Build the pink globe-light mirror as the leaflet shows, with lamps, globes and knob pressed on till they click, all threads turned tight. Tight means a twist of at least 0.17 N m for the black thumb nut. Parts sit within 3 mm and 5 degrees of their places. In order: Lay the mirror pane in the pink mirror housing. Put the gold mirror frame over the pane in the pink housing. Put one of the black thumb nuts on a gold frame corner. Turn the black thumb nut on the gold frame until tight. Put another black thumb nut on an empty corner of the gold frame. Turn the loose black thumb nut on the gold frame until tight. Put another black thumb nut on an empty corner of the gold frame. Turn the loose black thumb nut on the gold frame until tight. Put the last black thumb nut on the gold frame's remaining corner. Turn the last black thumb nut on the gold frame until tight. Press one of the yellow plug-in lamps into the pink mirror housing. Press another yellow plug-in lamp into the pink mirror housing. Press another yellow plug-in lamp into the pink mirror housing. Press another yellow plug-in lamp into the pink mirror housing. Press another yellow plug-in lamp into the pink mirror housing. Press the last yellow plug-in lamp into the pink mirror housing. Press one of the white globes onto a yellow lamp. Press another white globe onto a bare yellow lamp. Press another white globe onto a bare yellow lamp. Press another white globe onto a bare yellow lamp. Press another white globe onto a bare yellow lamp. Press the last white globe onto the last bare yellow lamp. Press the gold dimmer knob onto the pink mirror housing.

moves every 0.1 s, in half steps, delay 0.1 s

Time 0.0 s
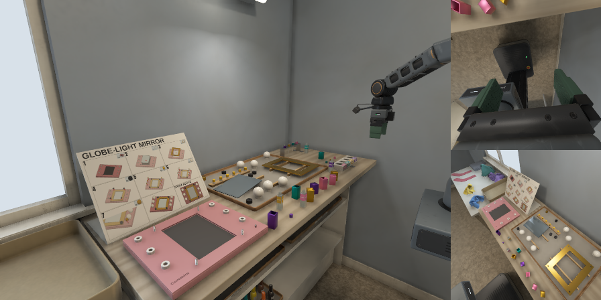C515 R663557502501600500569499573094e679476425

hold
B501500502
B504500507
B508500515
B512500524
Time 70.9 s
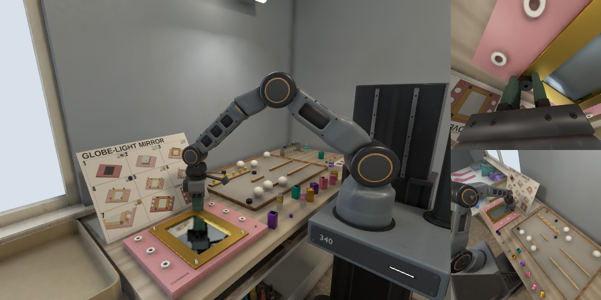C515 R474605446499600500498500400024e538505425

hold
hold
R500500498498500500510
R500500498498500500509
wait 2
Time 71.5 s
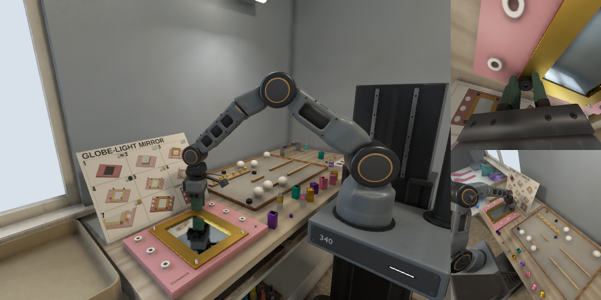C515 R474605446499600500486500401026e538505425

hold
hold
R500500500500476500500
R500500500500434500500
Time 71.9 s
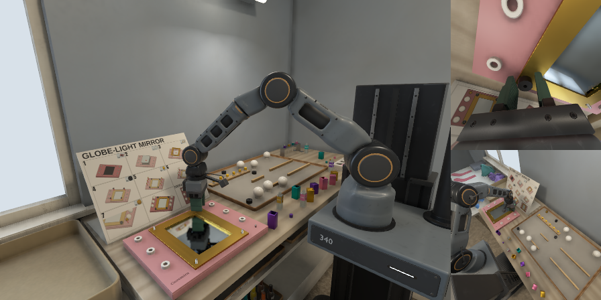C515 R474606446499600499486499401033e538505425

R500500500500402500500
R500500500500392500500
R500500500500390502500
R500500500500390502500
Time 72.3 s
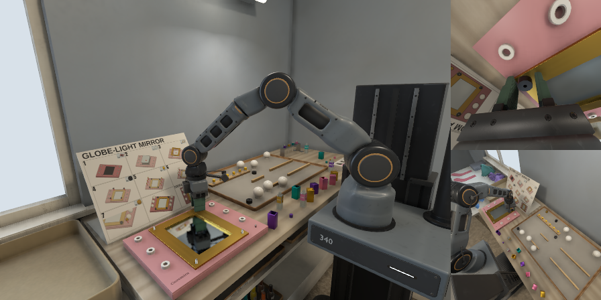C515 R474606446500600499552499415033e538505425

R500500500500390500500
R500500500500390500500
R500500500500390500500
R502500500500390502500
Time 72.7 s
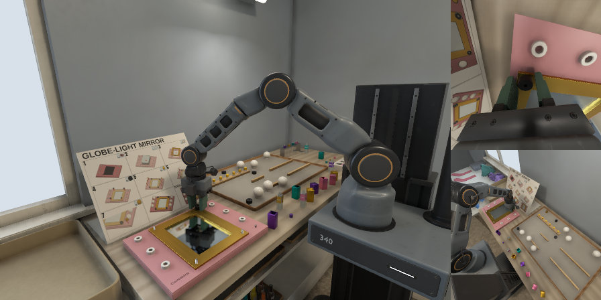C515 R474606446501600499597499477033e538505425

R500500500500390502500
R500500500500390500500
R500500500500390500500
R500500500500390500500
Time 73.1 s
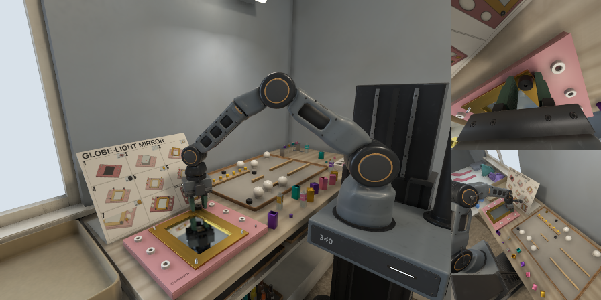C515 R474606446501600500585499553033e538505425

R500500500500390502500
R500500500500390502500
R500500500500390500500
R500498500500390500500
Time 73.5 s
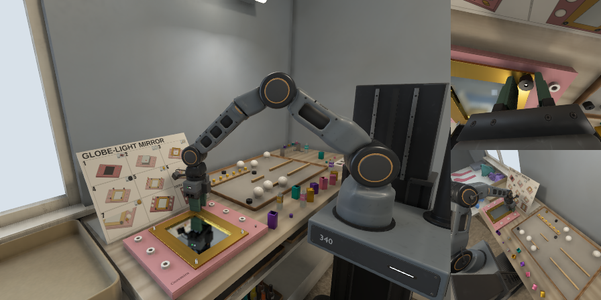C515 R474606446500600501522499598033e538505425

R500500500500390500500
R500500500500390502500
R500500500500390502500
R500498500500390500500
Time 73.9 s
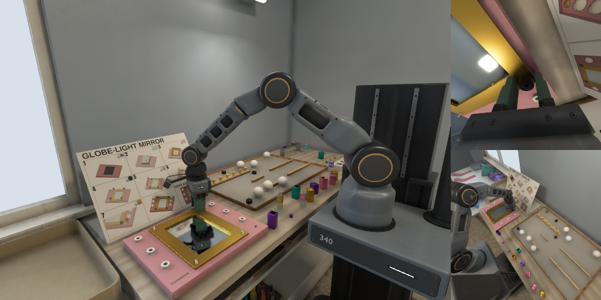C515 R474606446500600501454499589033e538505425

R500500500500390500500
R500500500500390500500
R500500500500390502500
R500500500500390502500
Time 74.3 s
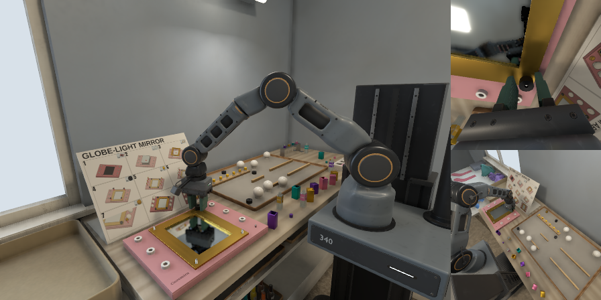C515 R474606446500600500405500530033e538505425

R500500500500390502500
R500500500500390500500
R500500500500390500500
R500500500500390500500
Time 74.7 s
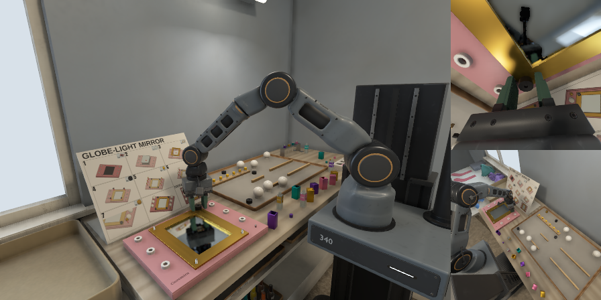C515 R474606446499600500416499445033e538505425

R500500500500414502500
R500500500500456502500
hold
hold
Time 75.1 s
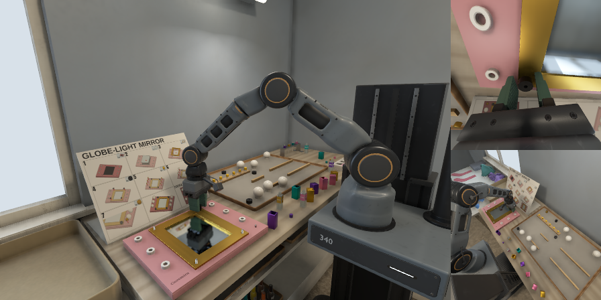C515 R474606446499600499452499412033e538505425

R500498500500500500484
hold
R500500500
hold
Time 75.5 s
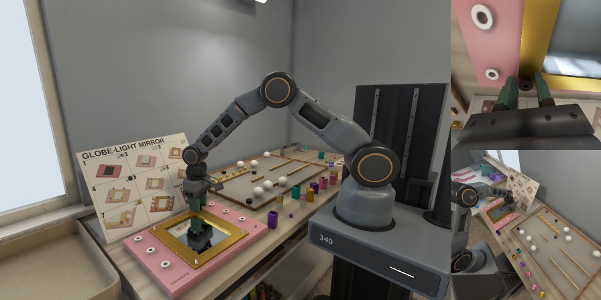C515 R474605446499600499452499412026e538505425

hold
hold
R500500500500508500500
R500500500500544500500
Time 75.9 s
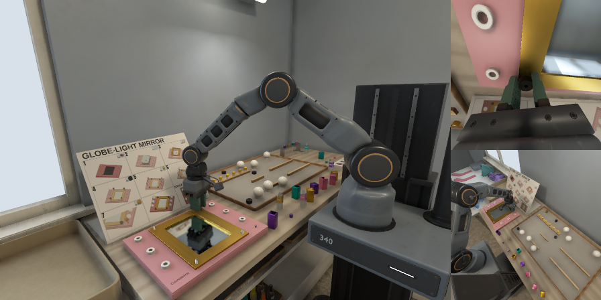C515 R474605446499600499451499413024e538505425

R500500500500584498504
R500500500500606498500
R500500500500610498500
R500500500500610498500
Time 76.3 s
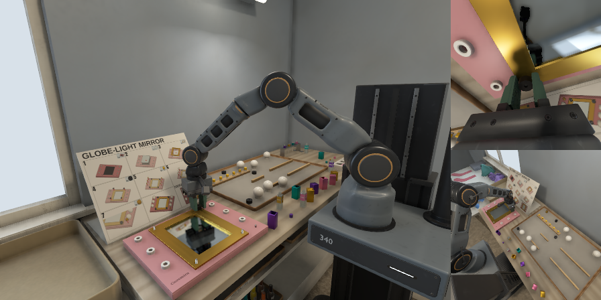C515 R474605446499600500407499463024e538505425

R500500500500610498500
R500500500500610498500
R500500500500610498500
R502500500500610498500
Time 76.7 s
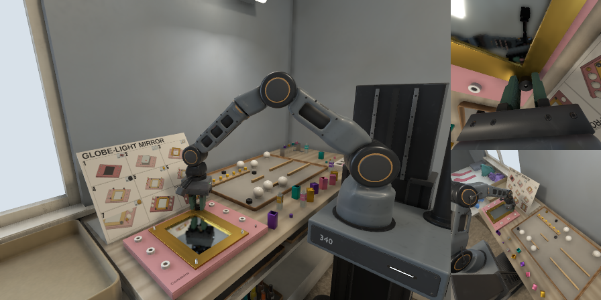C515 R473606446499600501408499540024e538505425

R502500500500610498500
R502500500500610498500
R502500500498610498500
R502500500498610498500
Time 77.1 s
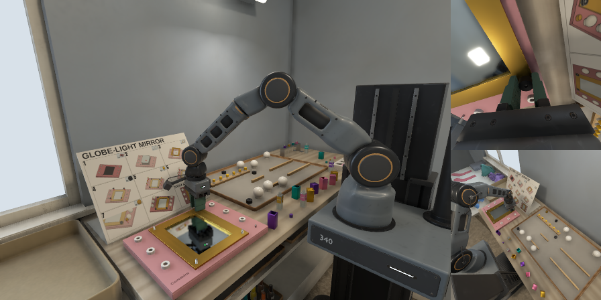C515 R473606446500600501463499593024e538505425

R502500500498610498500
R502500500498610498500
R502500498498612498500
R502500498500612498500
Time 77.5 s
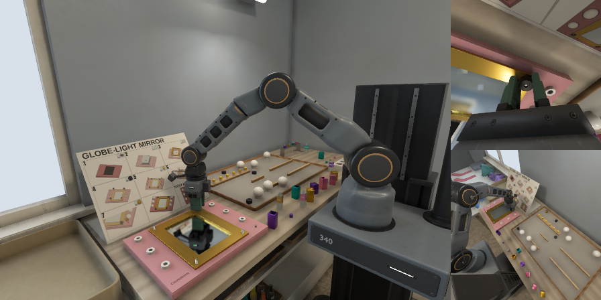C515 R473606446501600501541499591024e538505425

R502500498500610500500
R502500498500610500500
R502500498500610498500
R502500498498610498500
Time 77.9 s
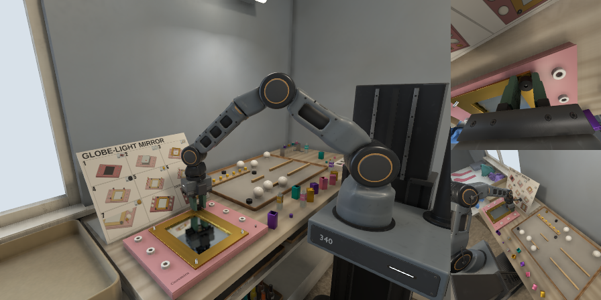C515 R473606447501600501589499545024e538505425

R502500498498610500500
R502500498500610500500
R502500498500610498500
R502500498500612498500
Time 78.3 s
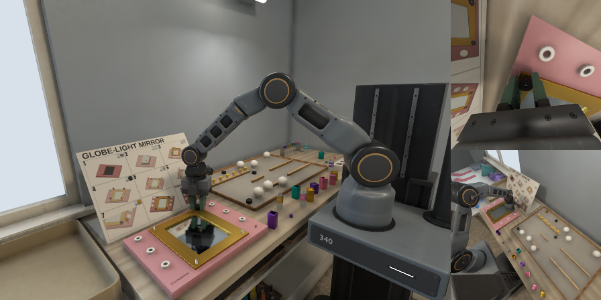C515 R474606447500600500595500468024e538505425

R500500498498612498500
R500500498498610500500
R500500498500610500500
R500500498500610498500
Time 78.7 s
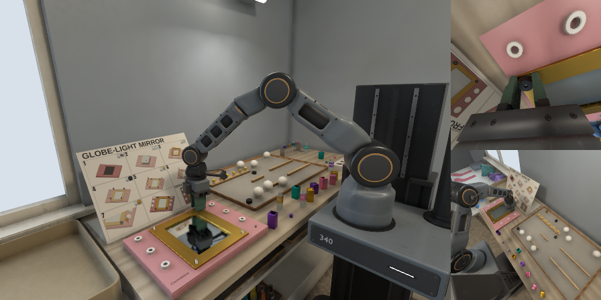C515 R474606446500600500535500406024e538505425

R500500498500604498500
R500500498500566500500
R500500498500526500500
hold
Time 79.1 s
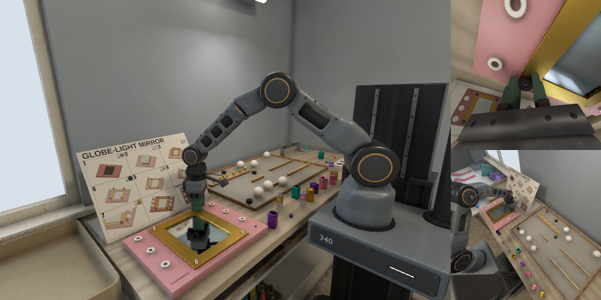C515 R474606446500600500486500401024e538505425

hold
R500500498500498500510
hold
hold
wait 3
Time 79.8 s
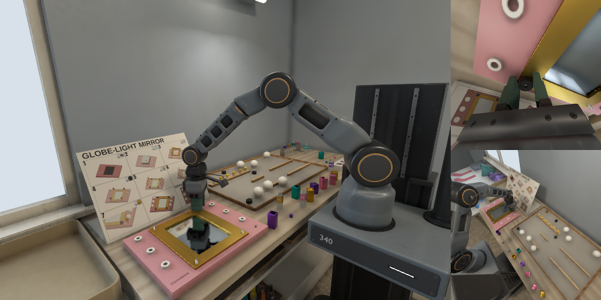C515 R474606446500600500486500401034e538505425

R500500502500492500500
R500500500500456500500
R500500500500418500500
R500500500500396502500
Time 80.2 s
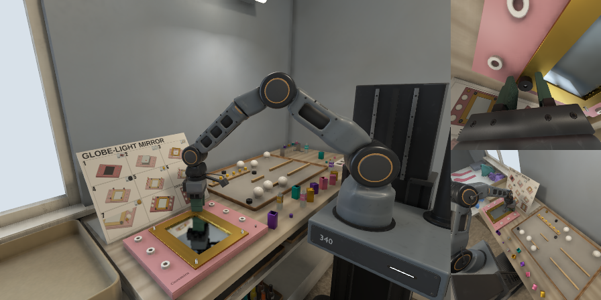C515 R474606446500600500507500400034e538505425

R500500500498390502500
R500500500500390500500
R500500500500390500500
R500500500500390500500
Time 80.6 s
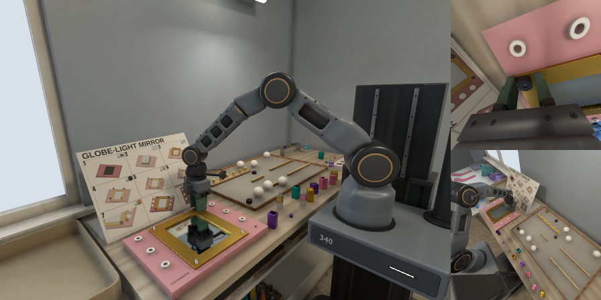C515 R474606446500600499568499427034e538505425

R500500500500390500500
R500500500500390500500
R500500500500390500500
R500500500500390502500
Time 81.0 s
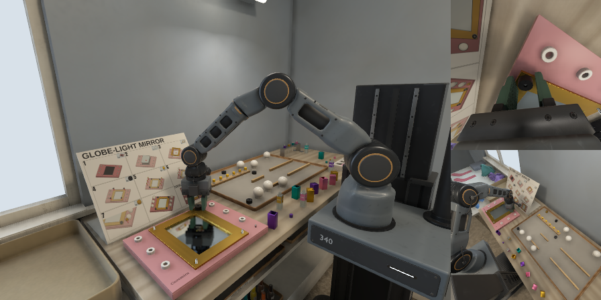C515 R474606446501600500600499507034e538505425

R500500500500390502500
R500500500500390500500
R500500500500390500500
R500500500500390500500
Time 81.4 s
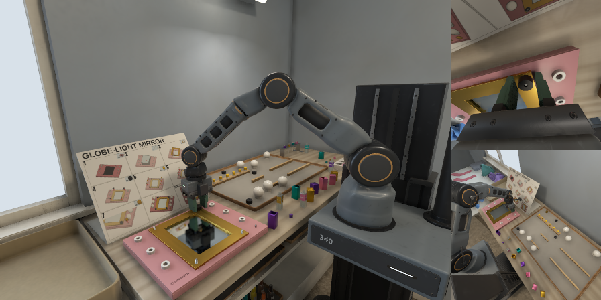C515 R474606446501600501566499575034e538505425

R500498500500390500500
R500498500500390500500
R500500500500390500500
R500500500500390502500
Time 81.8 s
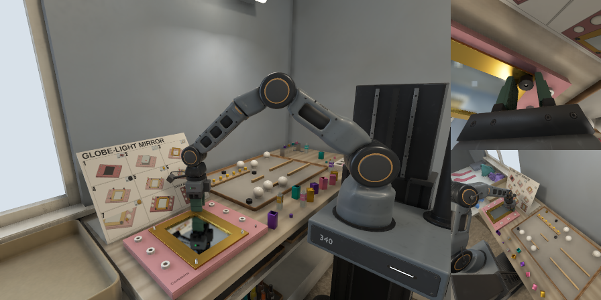C515 R474606446501600501493499600034e538505425

R500500500500390502500
R500500500500390500500
R500500500500390500500
R500500500500388500500
